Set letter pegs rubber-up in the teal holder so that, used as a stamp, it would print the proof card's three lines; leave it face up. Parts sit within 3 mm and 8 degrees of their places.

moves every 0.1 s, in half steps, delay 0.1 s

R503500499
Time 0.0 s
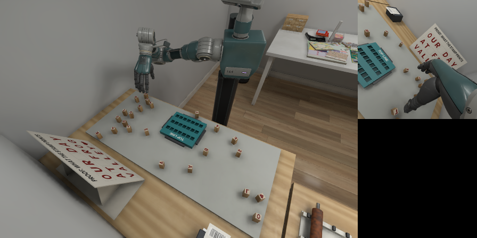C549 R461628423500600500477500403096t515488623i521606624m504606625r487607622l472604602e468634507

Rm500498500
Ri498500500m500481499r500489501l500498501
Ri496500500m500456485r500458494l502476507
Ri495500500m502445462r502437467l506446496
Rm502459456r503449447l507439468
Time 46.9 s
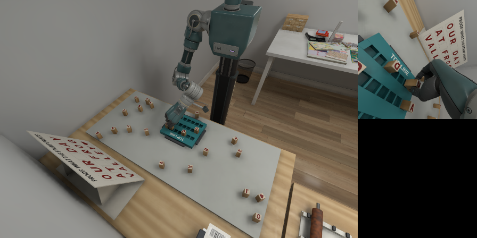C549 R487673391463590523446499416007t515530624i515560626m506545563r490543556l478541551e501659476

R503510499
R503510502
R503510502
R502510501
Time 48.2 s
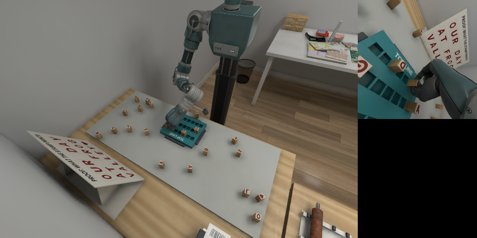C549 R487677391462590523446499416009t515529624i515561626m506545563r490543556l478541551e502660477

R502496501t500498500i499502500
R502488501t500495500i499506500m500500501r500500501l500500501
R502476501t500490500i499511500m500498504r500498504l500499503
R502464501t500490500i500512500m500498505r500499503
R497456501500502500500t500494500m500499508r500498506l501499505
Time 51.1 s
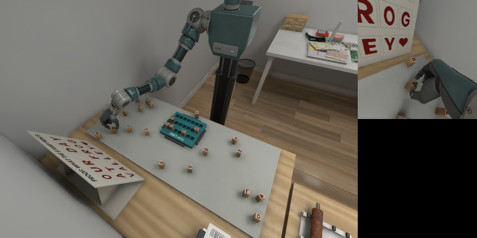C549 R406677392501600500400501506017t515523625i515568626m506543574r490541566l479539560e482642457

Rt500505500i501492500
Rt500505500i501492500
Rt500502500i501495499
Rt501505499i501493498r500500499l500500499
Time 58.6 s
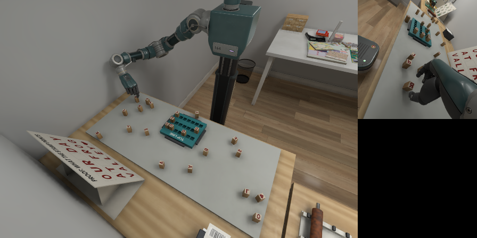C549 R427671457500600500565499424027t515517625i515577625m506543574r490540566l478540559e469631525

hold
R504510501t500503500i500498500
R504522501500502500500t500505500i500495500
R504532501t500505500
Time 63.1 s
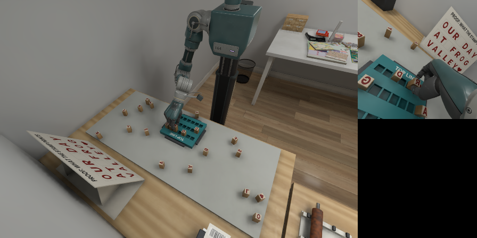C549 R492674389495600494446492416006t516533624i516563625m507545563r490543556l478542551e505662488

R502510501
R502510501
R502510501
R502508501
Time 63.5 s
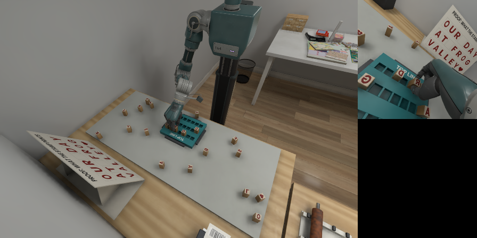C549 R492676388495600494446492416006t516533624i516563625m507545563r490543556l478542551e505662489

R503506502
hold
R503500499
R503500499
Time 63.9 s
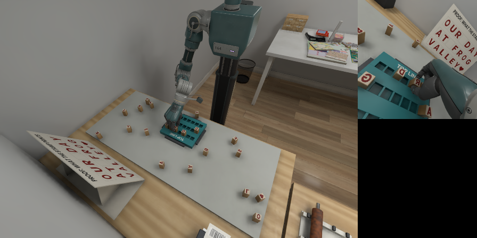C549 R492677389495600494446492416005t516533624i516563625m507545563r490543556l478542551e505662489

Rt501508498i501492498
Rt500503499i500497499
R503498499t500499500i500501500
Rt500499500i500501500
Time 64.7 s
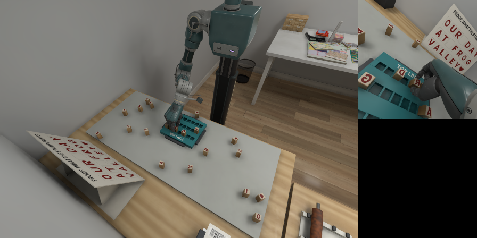C549 R492677388495600494446492416010t515530624i515566625m507545563r490543556l478541551e505662489

R502476501t500489500i500509500r500498506l501498505
R502462501500502500500m499500506r500499504l500499503
R496454502500504500500t500497500m499500506r500497504l500500502
R475460502500510500500r500498503l500500502
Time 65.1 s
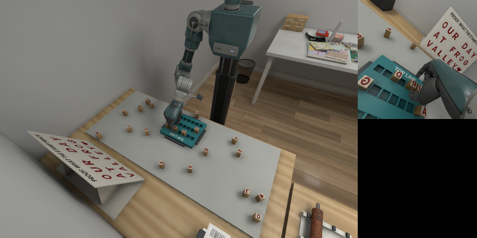C549 R492672388495600494445492417026t515519624i515576625m506544570r490541561l478539555e505662487

R447472504503520499500m500500503r500499503
R409486507504534498500r500500502e475490476
R377494508502546497500r500500502l500500502e469486475
R356498511502554497500r500500502
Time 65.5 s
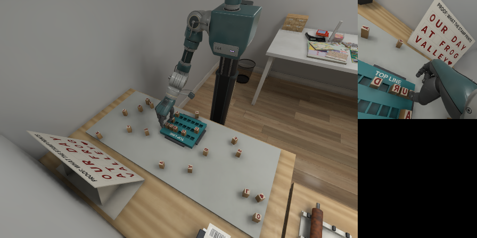C549 R478667390495600496431494428027t515518624i516576625m506544574r490539564l478539557e502660482

R349498511502556497500r500501501
R349500511502556497500r500501501l501500501
R352502511502556497500
R371510511502550497500
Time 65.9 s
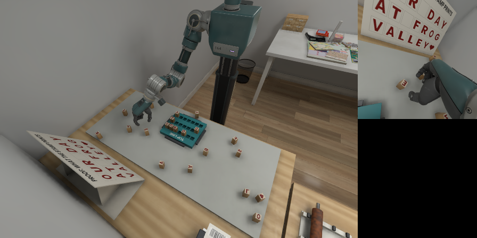C549 R446667392498600499408498460027t515518624i516576625m506544574r490540566l479539559e495656475

R395516510501540498500
R432518508500526500500
R466514504499514502500
R490508501
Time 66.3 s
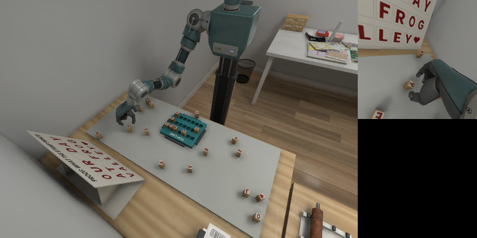C549 R427671394501600500401501484027t515518624i516576625m506544574r490540566l479539559e489651467

hold
hold
R504500501
R504502501500500500500t500503500i500498500
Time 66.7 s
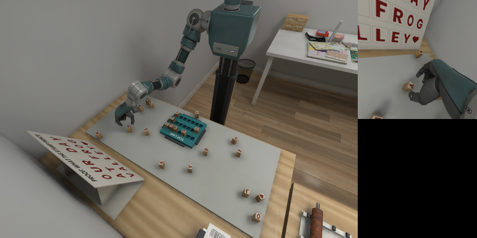C549 R426671394500600500401500485027t515518624i516576625m506544574r490540566l479539559e489651467

R503510502t500505500i500495500
R502522501e497502508
R502532501t500504500i500496500
R503532499t500504500i500496500
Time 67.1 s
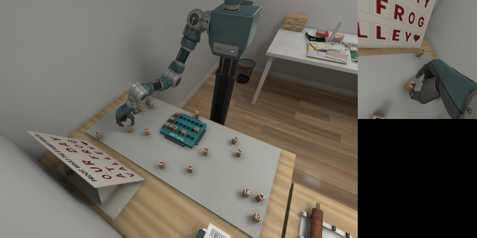C549 R426675394500600500401500485021t515522624i516572625m506544574r490540566l479539559e489652468

R503522499t499504500i499496500
R503512499t499504500i499496500
Rt500504500i500495500
Rt500505500i500495500
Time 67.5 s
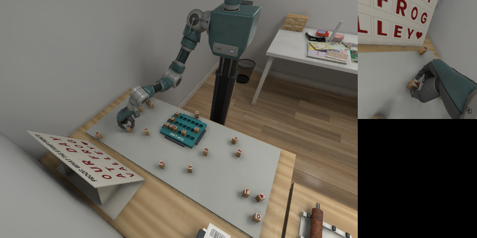C549 R426679394500600500401500485014t515526624i515568625m506544574r490540566l479539559e490652469

Rt500505500i500495500
Rt500504500i500495500
Rt500505500i500494500
R503496502t500503499i500497499
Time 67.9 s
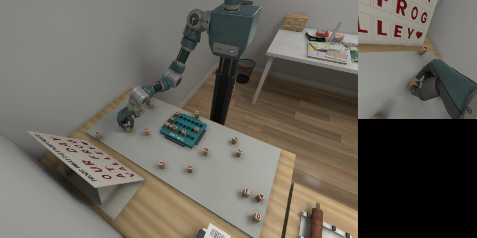C549 R426679394500600500401500485008t515531625i515563626m506544574r490540566l479539559e490652469

R509486501500496500500t501507498i501493498m500500498r500500498l500500499
R518472498500490500500t501512496i502489496m500500497r500500497l500500497
R542450491500470500500
R566436486500450500500t501513496i502488496m500500497r500500497l501500497
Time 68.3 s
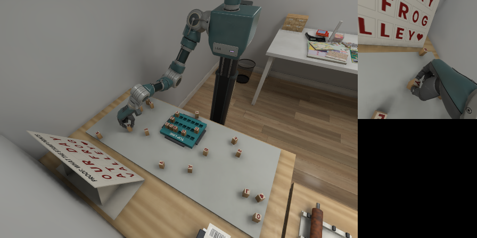C549 R429675393500600500402500480006t515532624i515562625m506544572r490540564l479539557e490653469

R596432481500426500500m500500497r500500497
R616438476500410500500m500500497l501501498
R628456472500400500500t501512497m500500497r500500497l500500498
R632474469500398500500
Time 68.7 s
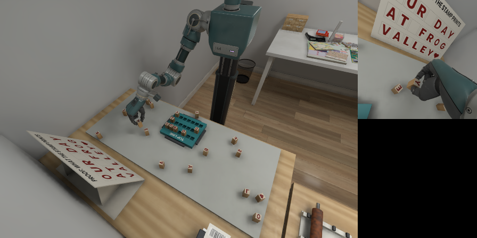C549 R448663389500600500427500432006t515532624i516562625m506544569r490540561l479540555e488653475

R634490471500398500500m500500497r500501497l500500498
R633496472500398500500
R631500471501396498500m500500497l500501498
R631500471499396497500m500500497r499501498
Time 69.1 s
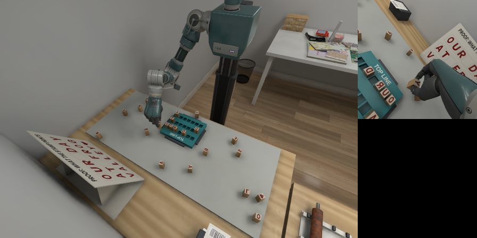C549 R475661383499600501490500400006t515532625i516562625m506544565r491541558l479540552e486653477

R630502470499398497500
R630504470499400497500
R618516472498408499500m500501500r500502499l500501499
R604530477498420499500
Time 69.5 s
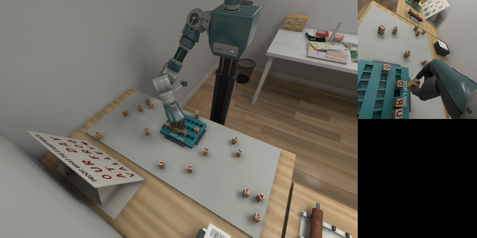C549 R501661376499600500558501419006t515532625i516562625m506544563r490542556l478541551e484649469

R572540485501444498500
R544542491501466498500
R521536497498484499500
R510526499
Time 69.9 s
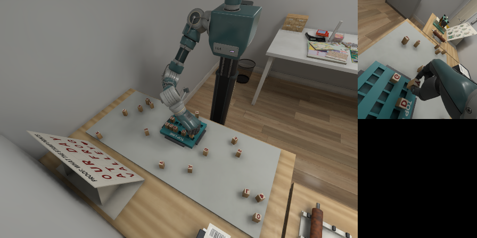C549 R514670373500600501583501445006t515532625i516562625m506545563r490543556l478542550e487647460

R504514501
hold
hold
hold
R502500501499500497500
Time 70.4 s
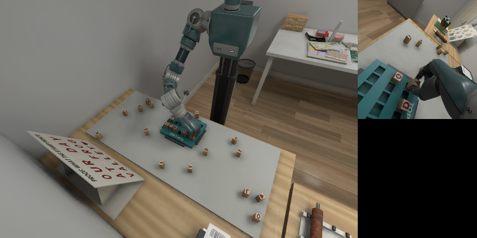C549 R514672373500600500584500445006t515532625i516562625m506545563r490543556l478542550e488648461

R498504503499500494500
R498508503499500494500
R501508503
R502508501
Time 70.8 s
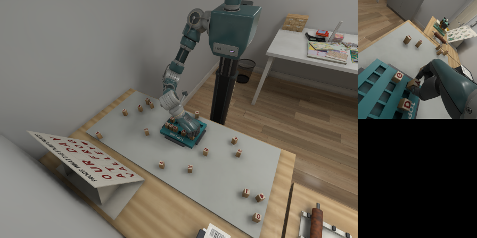C549 R514673374503600499584497445006t515532625i516562625m506545563r490543556l478542550e488649462

R502510501
R502510501
R503510499
R503510499
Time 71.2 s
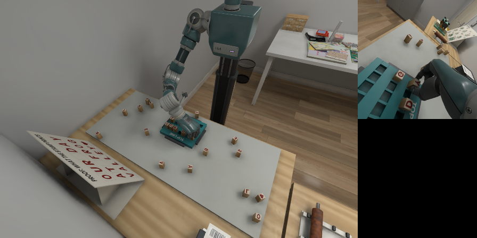C549 R514675374503600499584497445006t515532625i516562625m506545563r490543556l478542550e488649463

R504510501
R503508502
hold
hold
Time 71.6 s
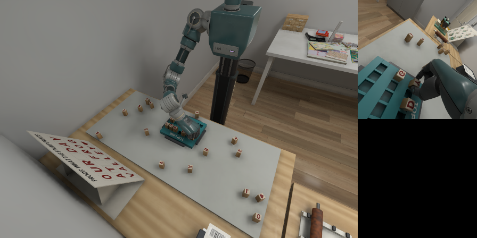C549 R514677374503600499584497445006t515532625i516562625m506545563r490543556l478542550e488650463

R502500501t501509498i501492498
Rt500503499i500497499
Rt500499500i500501500
Ri500501500
R503498499t500498500i500502500
R503496499t500498500i500502500
R503490499t500494500i500505500m500499502r500499501l500499501
R503482502t500489500i500510500m500501504r500499502l500499503
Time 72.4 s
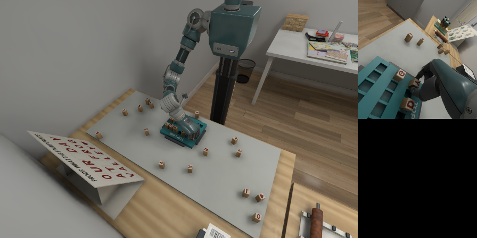C549 R514677374503600499584497445011t515529625i515565626m506545563r490543556l478542550e488650463

R502468501t500489500i499510500m500500505r500498506l501498506
R502460497m500500506r500499504
R500462481496496502500i500503500m500499505r500499506l500499503
R500470460494490506500m500499505r500499505l500500502
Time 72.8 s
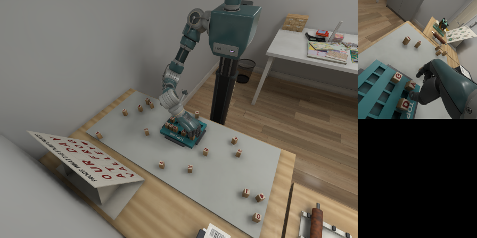C549 R514670373503600499584497445027t515518625i515575626m506545570r490541561l479539556e487648462

R498484427490480508500m500499504e492456432
R493494397486474510500l501500502e496440411
R487500377481470511500r500500501
R488502373478468512500l500500502
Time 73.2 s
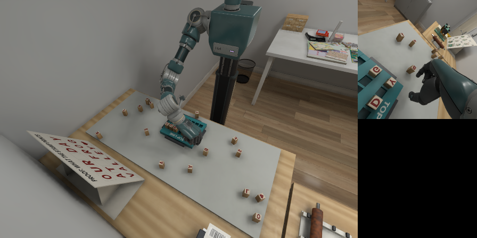C549 R512668356498600491591498459028t515517625i515576626m506544574r490540566l479539558e486640449

R491508386479470510500l500500501
R494512410483476508500
R497514446490486505500
R499510476493494503500
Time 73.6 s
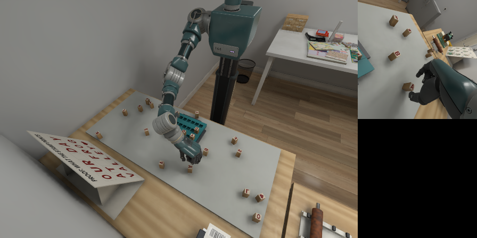C549 R510670334496598479597499478028t515517625i515576626m506544574r490540566l478539559e493625429

R500506493496498502500
hold
hold
hold
R503512502t500506500i500494500e495490497
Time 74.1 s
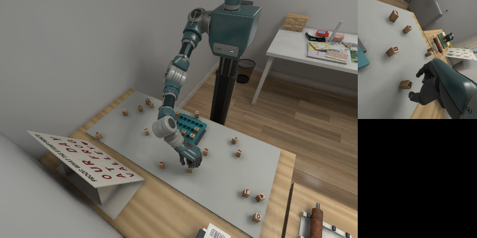C549 R510671332495597477598500479028t515517625i515576626m506544574r490540566l478539559e496622425

R505524503500498500500e495488497
R502532504t500506500i500494500e499490494
R503532502t500505500i500494500e504492493
R503526502t500505500i500494500
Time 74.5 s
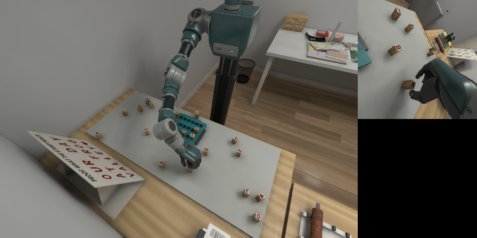C549 R510675332495597477598500480020t515522625i515571626m506544574r490540566l478539559e495620425

R503514502t500505500i500494500
Rt500505500i500494500
R503500502t500505500i500494500
Rt500505500i500494500
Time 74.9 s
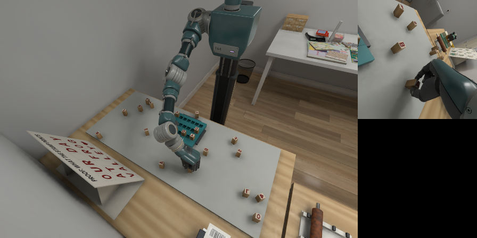C549 R510679332496597477598500480010t515528625i515564626m506544574r490540566l478539559e495620424

Rt500503499i500497499
Rt501507498i501493498m500500499r500500499l500500499
R502498504t501511496i502489496m500500497r500500497l501500497
R502486508500504500500t501513496i502488496
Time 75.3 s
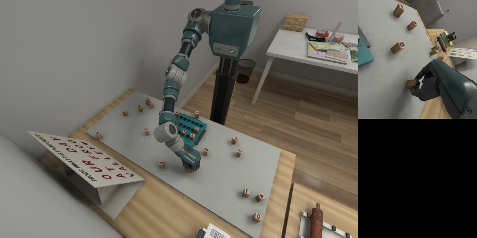C549 R510679332496597477598500480007t515530625i515561626m506544574r490540566l478539559e495620424

R501472517500510500500i502487496m500500497r500500497l501501497
R500460533500522500500t501513497m500500497r500500497l501501498
R499456549500532500500m500500497r500500497l500500498
R498456558500538500500m500500497r500500497l500500498
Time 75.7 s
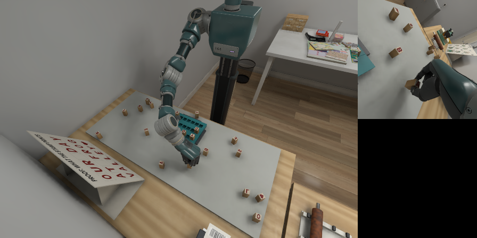C549 R509673336493597477595500470006t515530624i515560626m507544570r490540562l479540555e489625431

R497456570500546500500e454544582
R495456585500558500500m500500497r500501497l500501498
R494460597501568498500
R492468614501580498500
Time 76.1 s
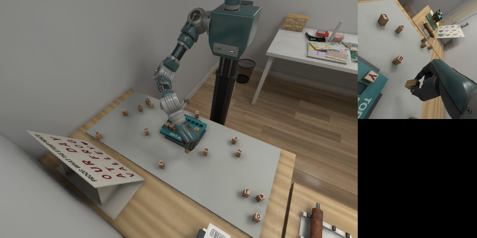C549 R507664352484597481578500437006t515531625i515560626m507544567r490541558l479540553e479634449

R491482630501592498500m500500497r499501498l500501499e494552608
R490494639500598500500e514556607
R487500640500602500500e531554595
R484514638503602499500m500501499r500502499l500500499
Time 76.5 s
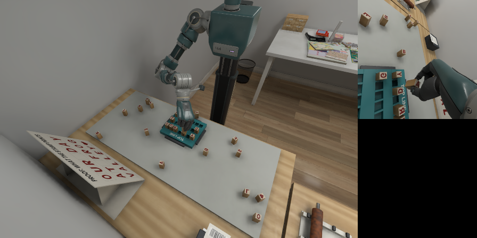C549 R504661379477597493524499403006t515531625i515560626m507544564r490541556l478542552e476644471

R483528635503600499500
R485540617503586499500
R490544596503570502500
R496540562503546502500
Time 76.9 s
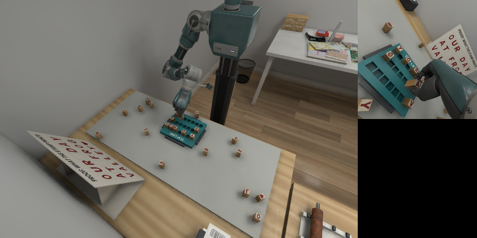C549 R500667406479597508460499409007t515531625i515560626m507545563r490543556l478541551e485654490

R501530532503524502500
R502518511
R502508504503502499500
hold
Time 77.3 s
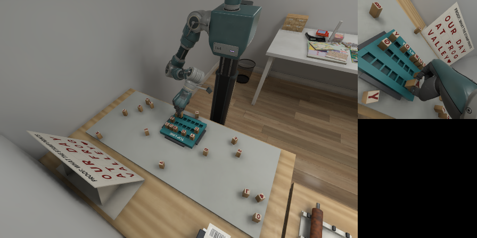C549 R499672412480597513445500416007t515531625i515560626m507545563r490543556l478541551e490656496

hold
R503500499
hold
R504502498497500501500
R506506499
R504510501
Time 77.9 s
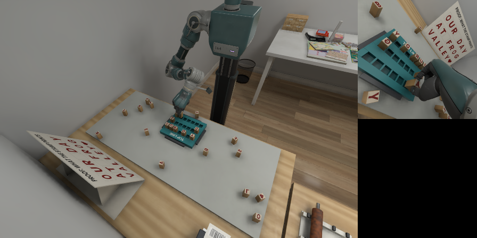C549 R499672412480597513445500416007t515531625i515560626m507545563r490543556l478541551e490656496

R503510502
R502510501
R503510499
R503510499
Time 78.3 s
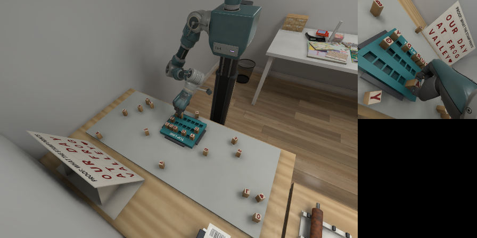C549 R500674412480597512445499416007t515531625i515560626m507545563r490543556l478541551e490656498

R503510502
R503510502
hold
R503502499
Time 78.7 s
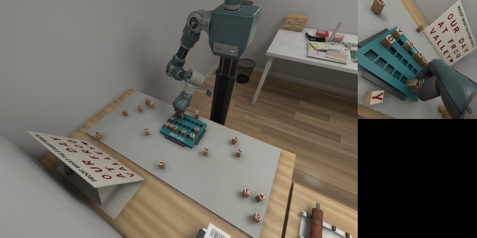C549 R500677412480597512445499416007t515531625i515560626m507545563r490543556l478541551e491656499

hold
hold
Rt501510498i502490497
R502498501t501504499i501496499
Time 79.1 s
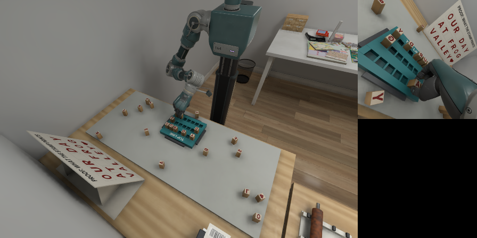C549 R500677412480597512445499416007t515531625i515560626m507545563r490543556l478541551e491656499

Rt500499500i500501500
hold
Rt500498500i499502500
R503498499t500498500i499502500
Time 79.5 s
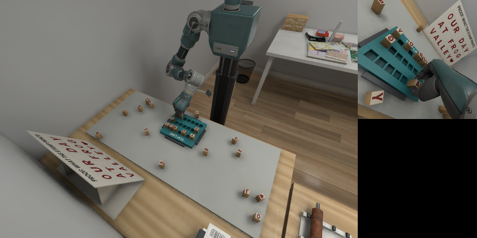C549 R500677412480597512445499416010t515529625i516562626m507545563r490543556l478541551e491656499

R503490499t500495500i499506500m500500501r500499501l500500501
R502478501t500491499i500510499m500498504r500498504l500499504
R497466505500496500500t500490499i500512499m500499504r500499503l501497504e482490495
R485458512499488497500t500493500m499499507r500499506l501499504
